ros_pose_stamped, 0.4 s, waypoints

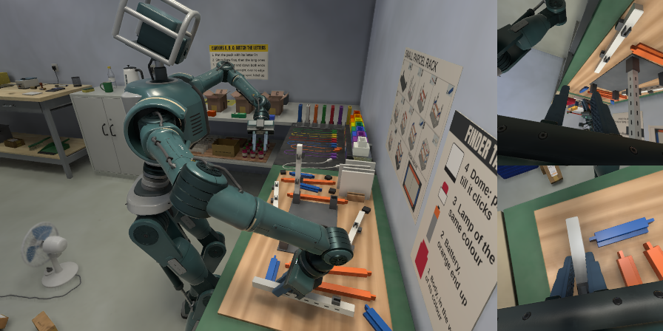R 340 -469 63, -48 26 -83, 44 90 3, 18. L 354 99 194, -14 -69 -71, 98 -19 0, 33. Base. Camera 242 -948 645, 6 89 -45, 100 -8 -3
right_pose: {position: {x: 0.3400, y: -0.4687, z: 0.0633}, orientation: {x: -0.214, y: -0.934, z: -0.077, w: 0.277}}
right_gripper: {position: 0.0177}
left_pose: {position: {x: 0.3542, y: 0.0991, z: 0.1943}, orientation: {x: 0.712, y: 0.589, z: -0.296, w: 0.243}}
left_gripper: {position: 0.0327}
base: {forward: 0.0000, left: 0.0000, turn_left: 0.000}

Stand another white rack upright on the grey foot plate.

right_pose: {position: {x: 0.4392, y: -0.3604, z: 0.1004}, orientation: {x: -0.041, y: -0.981, z: -0.136, w: 0.130}}
right_gripper: {position: 0.0000}
left_pose: {position: {x: 0.3545, y: 0.0991, z: 0.1941}, orientation: {x: 0.712, y: 0.589, z: -0.296, w: 0.243}}
base: {forward: 0.0000, left: 0.0002, turn_left: 0.000}
